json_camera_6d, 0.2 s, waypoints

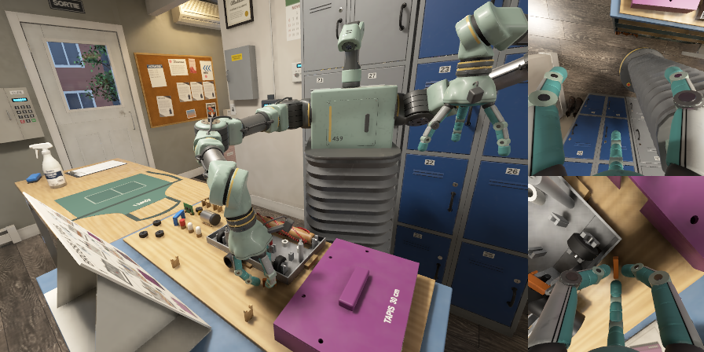R -1 233 561, 28 90 34, -40 44 -80, 19, tips 0 -18 147, 15 9 147, -15 9 147. L 461 -76 578, 7 94 34, -100 6 6, 142, tips 0 82 147, 71 -41 147, -71 -41 147. Base. Camera 445, -7 -94 -34
{"right": {"position": [-0.001, 0.233, 0.561], "rotation": [0.870, -0.088, -0.485, -0.404, 0.437, -0.804], "gripper": 0.019, "thumb": [0.000, -0.018, 0.147], "index": [0.015, 0.009, 0.147], "middle": [-0.015, 0.009, 0.147]}, "left": {"position": [0.461, -0.076, 0.578], "rotation": [-0.035, 0.340, -0.940, -0.997, 0.058, 0.058], "gripper": 0.142, "thumb": [0.000, 0.082, 0.147], "index": [0.071, -0.041, 0.147], "middle": [-0.071, -0.041, 0.147]}, "base": [0.000, 0.000, 0.000]}

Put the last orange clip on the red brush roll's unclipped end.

{"right": {"position": [-0.001, 0.232, 0.561], "rotation": [0.876, -0.092, -0.473, -0.391, 0.436, -0.810], "gripper": 0.007, "thumb": [0.000, -0.010, 0.147], "index": [0.009, 0.005, 0.147], "middle": [-0.010, 0.006, 0.147]}, "left": {"position": [0.461, -0.076, 0.578], "rotation": [-0.044, 0.341, -0.939, -0.996, 0.056, 0.067], "gripper": 0.142, "thumb": [0.000, 0.082, 0.147], "index": [0.071, -0.041, 0.147], "middle": [-0.071, -0.041, 0.147]}, "base": [0.000, 0.000, 0.001]}
